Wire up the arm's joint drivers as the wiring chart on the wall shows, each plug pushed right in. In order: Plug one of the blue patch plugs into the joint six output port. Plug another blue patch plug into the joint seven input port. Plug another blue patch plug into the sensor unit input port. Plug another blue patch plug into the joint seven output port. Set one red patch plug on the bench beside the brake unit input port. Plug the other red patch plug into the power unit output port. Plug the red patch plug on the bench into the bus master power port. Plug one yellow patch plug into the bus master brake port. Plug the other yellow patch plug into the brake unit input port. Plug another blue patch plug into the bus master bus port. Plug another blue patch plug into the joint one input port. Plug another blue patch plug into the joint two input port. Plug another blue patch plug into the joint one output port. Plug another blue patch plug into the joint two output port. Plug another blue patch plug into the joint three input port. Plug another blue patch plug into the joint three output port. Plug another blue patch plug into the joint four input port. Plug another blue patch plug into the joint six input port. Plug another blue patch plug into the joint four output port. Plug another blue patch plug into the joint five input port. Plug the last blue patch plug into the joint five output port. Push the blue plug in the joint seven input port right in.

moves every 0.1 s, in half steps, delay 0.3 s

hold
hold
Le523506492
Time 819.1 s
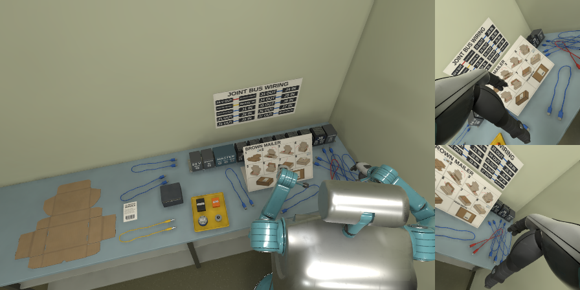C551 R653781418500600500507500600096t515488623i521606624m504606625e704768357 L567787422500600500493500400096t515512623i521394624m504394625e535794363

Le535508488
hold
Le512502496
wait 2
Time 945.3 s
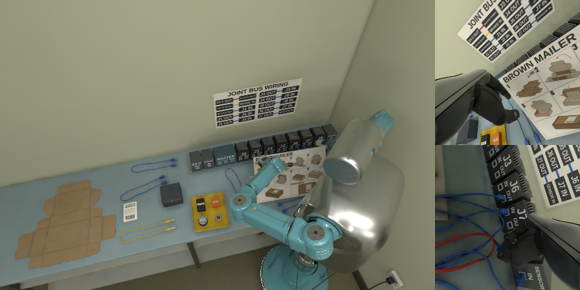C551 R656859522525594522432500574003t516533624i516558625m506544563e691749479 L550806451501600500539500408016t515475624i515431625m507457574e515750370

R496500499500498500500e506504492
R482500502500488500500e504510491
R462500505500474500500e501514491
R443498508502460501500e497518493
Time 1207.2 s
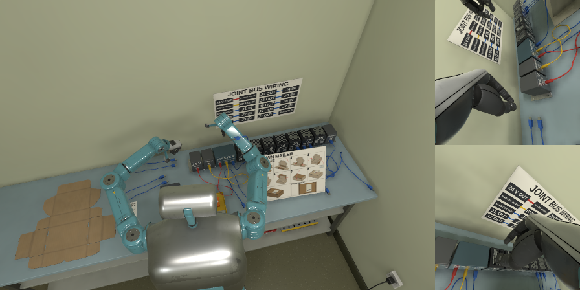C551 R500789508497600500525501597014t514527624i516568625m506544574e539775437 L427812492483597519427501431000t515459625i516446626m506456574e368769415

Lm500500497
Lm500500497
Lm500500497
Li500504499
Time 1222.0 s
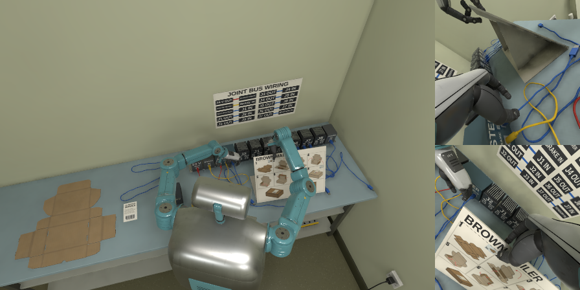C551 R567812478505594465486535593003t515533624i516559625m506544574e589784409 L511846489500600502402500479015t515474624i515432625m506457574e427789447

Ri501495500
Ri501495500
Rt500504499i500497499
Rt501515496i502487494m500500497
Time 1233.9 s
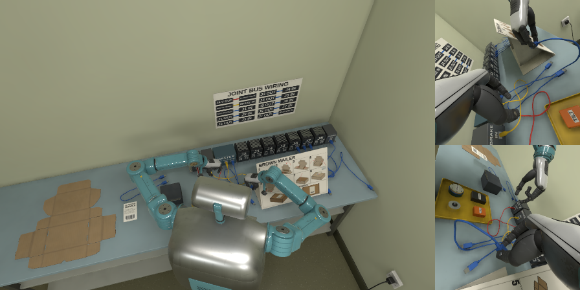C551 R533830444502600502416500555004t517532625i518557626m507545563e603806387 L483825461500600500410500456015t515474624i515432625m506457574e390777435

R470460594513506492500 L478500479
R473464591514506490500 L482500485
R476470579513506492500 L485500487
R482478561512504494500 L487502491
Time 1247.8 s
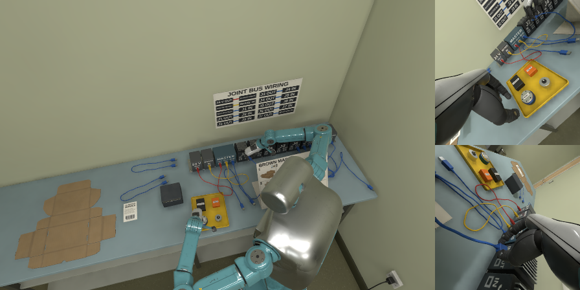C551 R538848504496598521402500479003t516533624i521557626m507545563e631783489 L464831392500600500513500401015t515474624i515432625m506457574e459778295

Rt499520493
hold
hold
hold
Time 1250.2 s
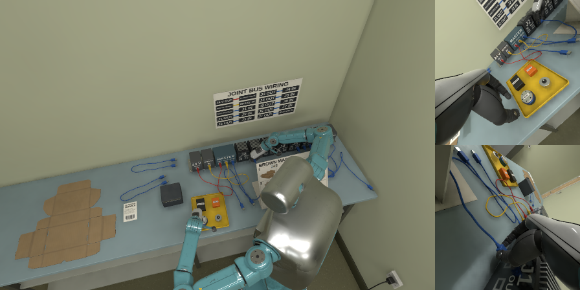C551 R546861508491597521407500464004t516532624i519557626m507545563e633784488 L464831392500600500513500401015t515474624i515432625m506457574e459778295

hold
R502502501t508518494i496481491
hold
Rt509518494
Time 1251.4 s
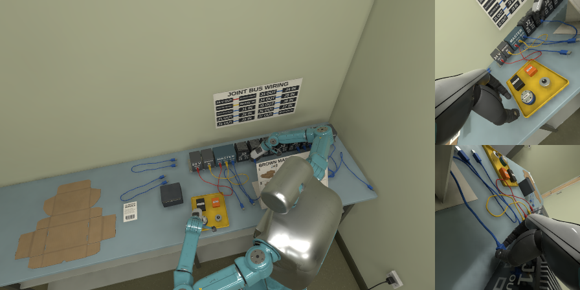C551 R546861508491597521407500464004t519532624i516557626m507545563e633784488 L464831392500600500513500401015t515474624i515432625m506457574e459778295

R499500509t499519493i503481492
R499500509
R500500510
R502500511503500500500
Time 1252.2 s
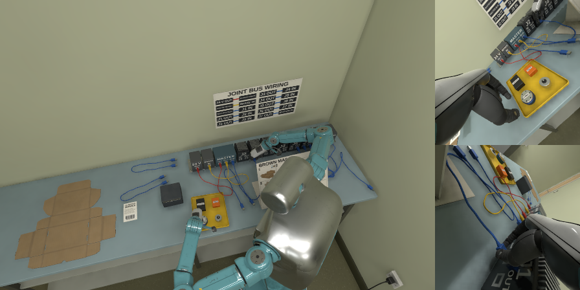C551 R546861511490597522406498466003t519533624i516558626m507545563e633784488 L464831391500600500513500401015t515474624i515432625m506457574e459778295

hold
Rt499523492i505476490
R501500506t501535483i508465480
R501500508t502541479i509460475
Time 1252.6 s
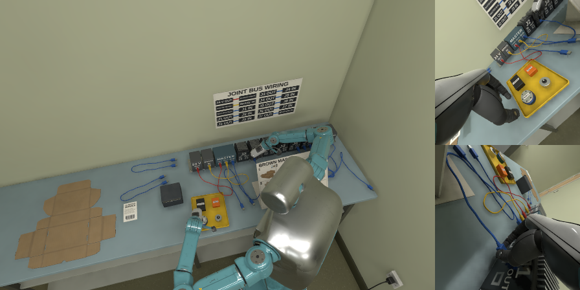C551 R546861511490597522406498466003t518533624i516558626m507545563e633784488 L464831392500600500513500401015t515474624i515432625m506457574e459778296

R502500511t501541478i509459474
R501502516502502501500
R502502518i509459473
R501500523
R502500526
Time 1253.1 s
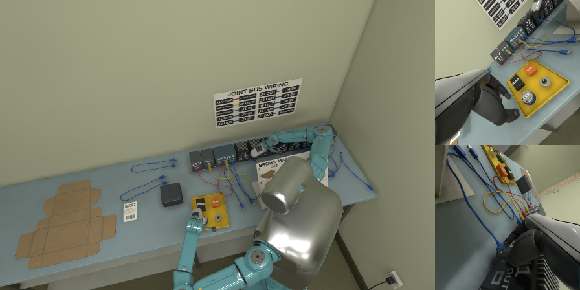C551 R546861511490597522406498466002t518534624i516558626m507545563e633785488 L464831392500600500513500401015t515474624i515432625m506457574e459778296

R502500528504502501500
R502500526
Rt503539478
hold
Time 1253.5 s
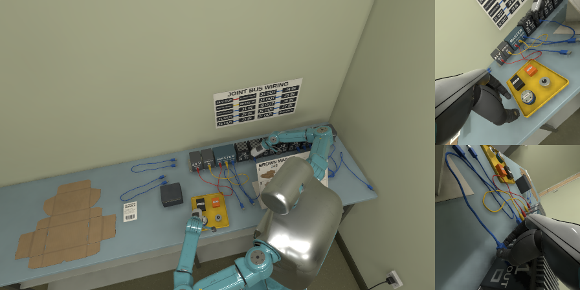C551 R546861513490597522406498466002t518535624i516558626m507545563e633785488 L464831391500600500513500401015t515474624i515432625m506457574e459778296

R499500512503500500500
R498500499
R498500499500500500500
hold
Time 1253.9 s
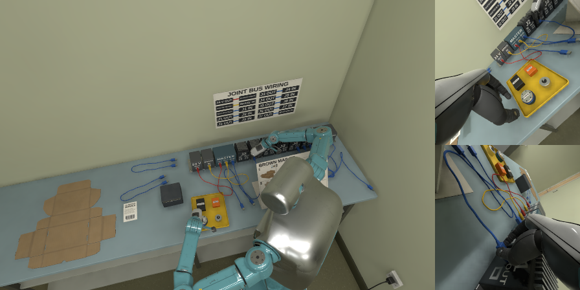C551 R546861514490597522406498466001t521536623i516559626m507545563e632785488 L464831391500600500513500401015t515474624i515432625m506457574e459778296

hold
Rt500530486i507466483
Rt500511497i502488496
Rt500499500i500501500
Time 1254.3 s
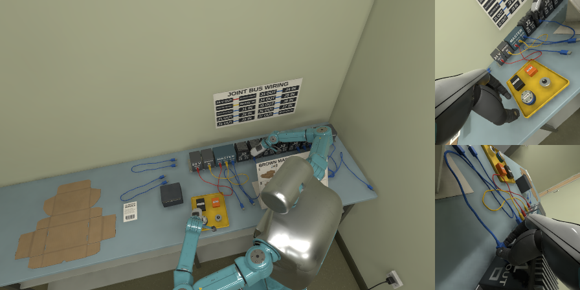C551 R546861513490597522406498466001t520536624i516559626m507545563e632785488 L464831392500600500513500401015t515474624i515432625m506457574e459778296

Rt500499500i500501500
Rt500499500i500502500
Rt500499499i500502499
Rt499495499i500506499m500500502
Rt496492500i499508499m500501504
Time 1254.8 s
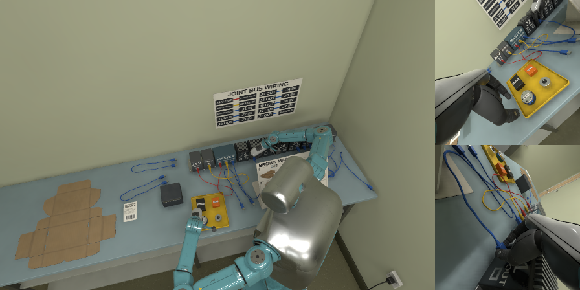C551 R546861513490597522406498466005t521533624i516561626m507545563e632785488 L464831392500600500513500401015t515474624i515432625m506457574e459778296

Rt495493501i499505500m500499504
Rt496497501m500499507
hold
R500496497t499501500m500501504
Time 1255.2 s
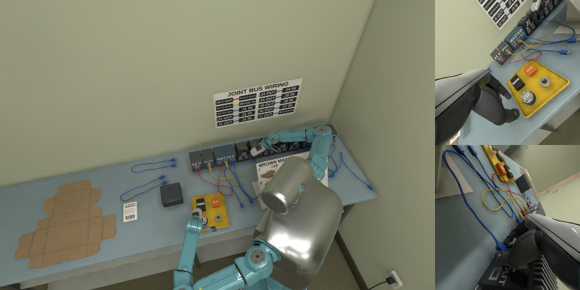C551 R546861514490597522406498466014t519527624i515567625m507545566e632785488 L464831392500600500513500401015t515474624i515432625m506457574e459778296

R501488496m500500502
R501476491m500500502
R500466486498496499500
R496454475495488497500m499500502
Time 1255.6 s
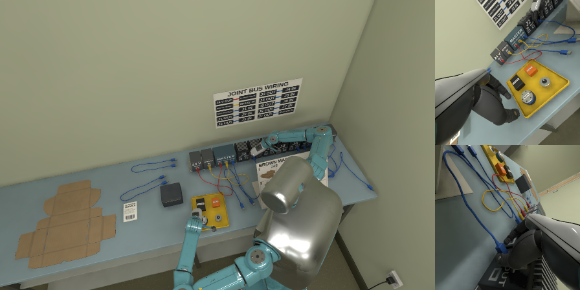C551 R546861513490597522406498466015t516526624i515568626m507544572e632785488 L464831392500600500513500401015t515474624i515432625m506457574e459778296

R492446463491480496500
R488444455486474495500
R486450454486470492500
R488462462489474495500
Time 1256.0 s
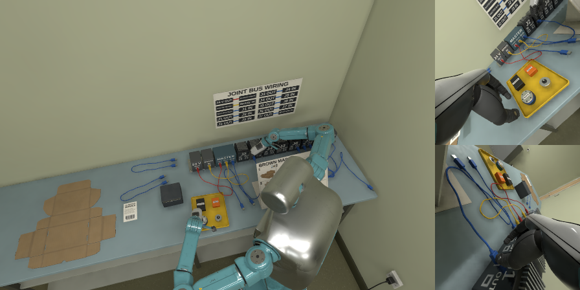C551 R546852509490598519408498461015t515526624i515568626m506544574e634781488 L464831392500600500513500401015t515474624i515432625m506457574e459778296

R491474474491482496500
R495488487
R498496496498498499500
hold
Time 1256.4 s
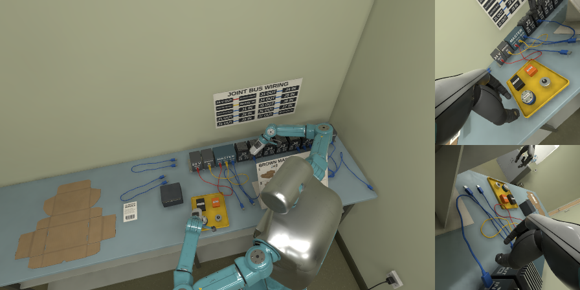C551 R543843500491599509417498444015t515526624i515568626m506544574e632782489 L464831392500600500513500401015t515474624i515432625m506457574e459778296

hold
B501501499
B507507497
L498502499 B517518494
B526528490
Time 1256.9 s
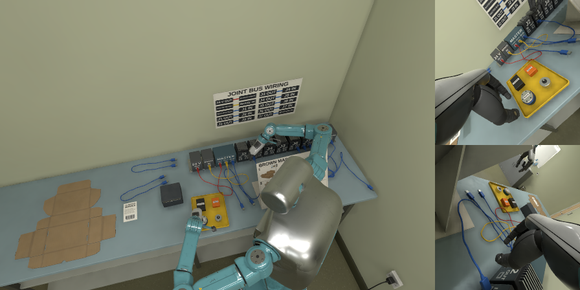C551 R543842498492599508419498442015t515526624i515568626m506544574e631783490 L464831392500600500513500401015t515474624i515432625m506457574e459778296

B531533488
B530532488
B522524491
B511512495
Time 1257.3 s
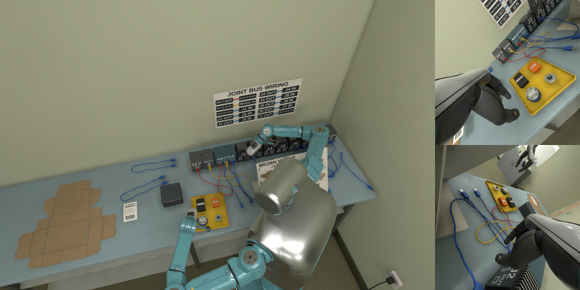C551 R536842497492599508417498444015t515526624i515568626m506544574e624783487 L455831392500600500511500401015t515474624i515432625m506457574e448779296

hold
hold
hold
hold
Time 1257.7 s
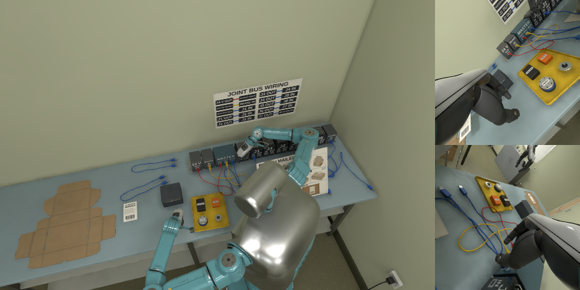C551 R524842495493599508416498446015t515526624i515568626m506544574e613783483 L440831392501600500508500400015t515474624i515432625m506457574e432779296

hold
hold
hold
hold
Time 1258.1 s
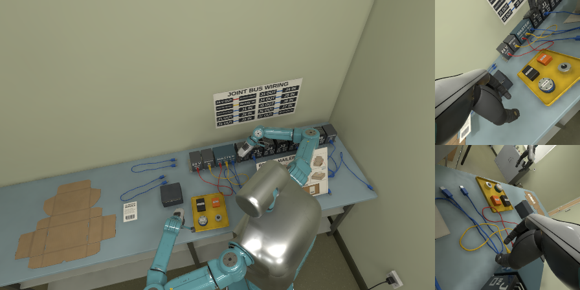C551 R526842496492599508416498446015t515526624i515568626m506544574e613783483 L441831392500600500508500400015t515474624i515432625m506457574e432779297

Re498488503
hold
Re497480505
hold
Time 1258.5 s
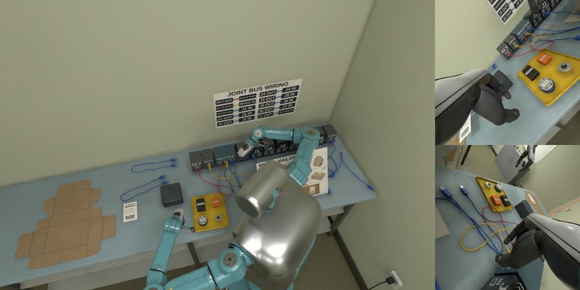C551 R526842496492599508416498446015t515526624i515568626m506544574e613783483 L441831392500600500508500400015t515474624i515432625m506457574e432779297

Re502486501
hold
Re498486503
hold
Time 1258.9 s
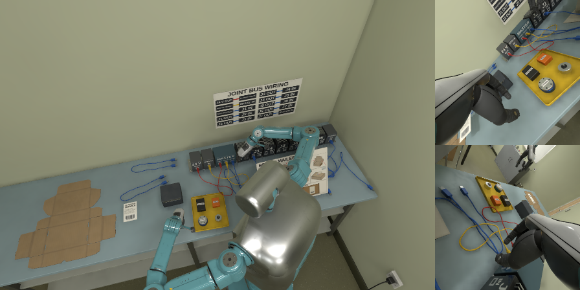C551 R525842496492599508416498446015t515526624i515568626m506544574e613779483 L441831392500600500508500400015t515474624i515432625m506457574e432779297

Re498488503
hold
Re498488503
hold
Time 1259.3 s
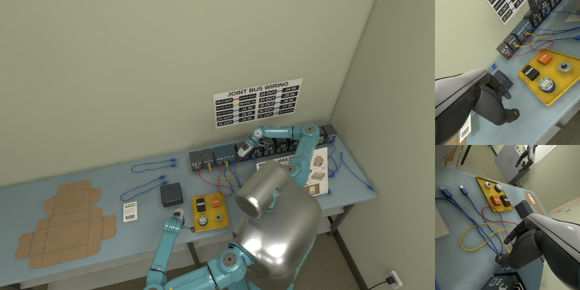C551 R525842496492599508416498446015t515526624i515568626m506544574e612777484 L441831392500600500508500400015t515474624i515432625m506457574e432778297

hold
hold
hold
R499504492500492500500
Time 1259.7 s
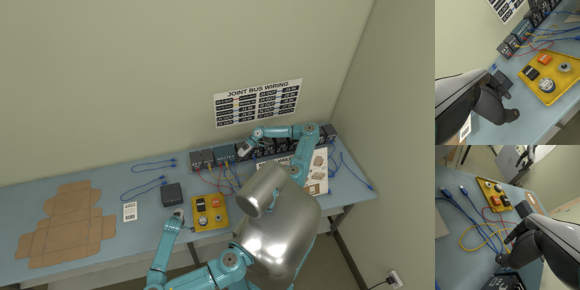C551 R525842496492599508416498446015t515526624i515568626m506544574e612775484 L441831392500600500508500400015t515474624i515432625m506457574e432778297

R495508482500484500500
R491512467500472500500e480500511
R488518455500460500500
R485520448500450500500
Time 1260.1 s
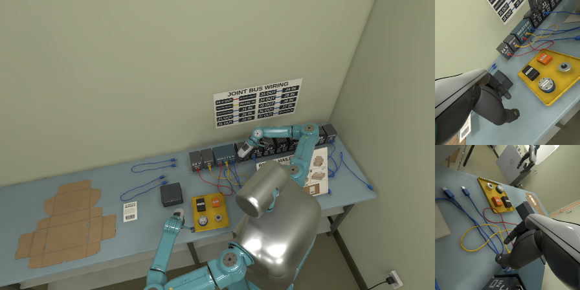C551 R525842494492599508418498443015t515526624i515568626m506544574e611775484 L441831392500600500508500400015t515474624i515432625m506457574e432778297

R486520444502442501500
R486514446502438501500
R489510450502438501500
R489508453500440503500
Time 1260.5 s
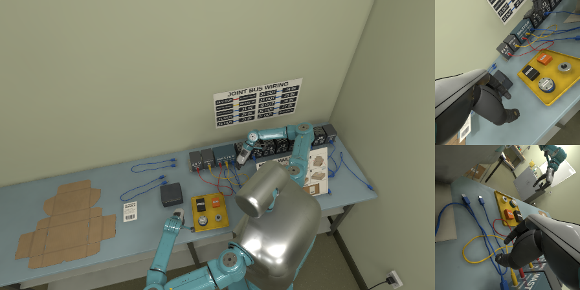C551 R523846484490599505440498420015t515526624i515568626m506544574e606776487 L441831392500600500508500400015t515474624i515432625m506457574e432779297

R488506455500440503500e445506512
R487506456502438501500e440502512
R487506456502438501500
R488508455500440503500
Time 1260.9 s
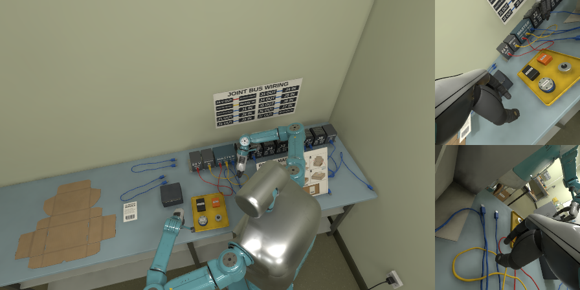C551 R520848473486599501482498402015t515526624i515568626m506544574e595779490 L441831392500600500508500400015t515474624i515432625m506457574e432779297

R488506455499440502500
R488506455499438502500
R487506456499438502500
R487508456498440503500e431504493
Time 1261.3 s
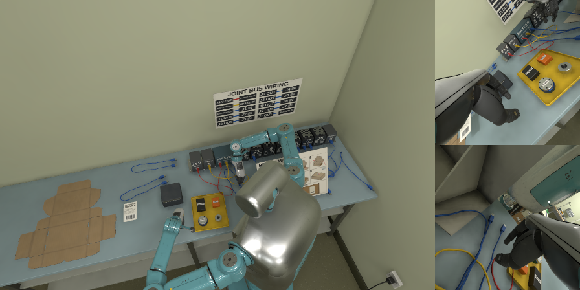C551 R518850464485599495527499404015t515526624i515568626m506544574e582780492 L441831392500600500508500400015t515474624i515432625m506457574e432779297

R488508455498440503500
R488506455499440502500
R488506455499440502500
R487506456498438503500
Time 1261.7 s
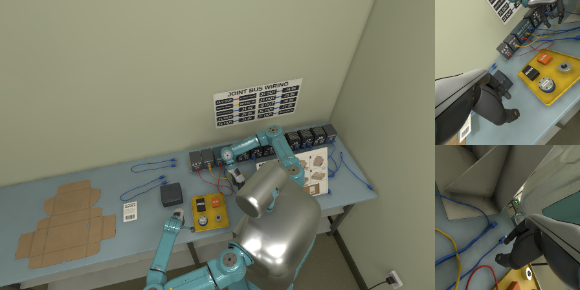C551 R515851454488598487568499426015t515526624i515568626m506544574e568783491 L441831392500600500508500400015t515474624i515432625m506457574e432779297

R487506456498438503500e430504475
R488506455499440502500e432502471
R491506457499440502500e436502469
R505508462497442500500e451504473
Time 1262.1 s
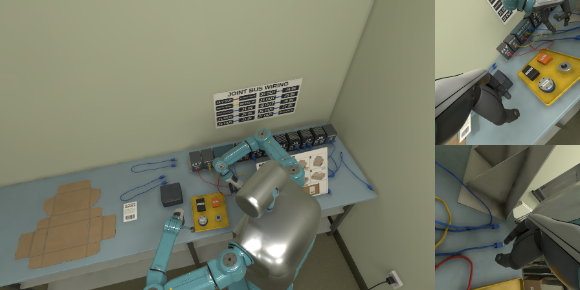C551 R513853444493598481593500464015t515526624i515568626m506544574e553785487 L441831392500600500508500400015t515474624i515432625m506457574e432778297

R518508468498444499500e463504479
R531506478500452500500e479502488
R536506484500460500500
R531504490500472500500
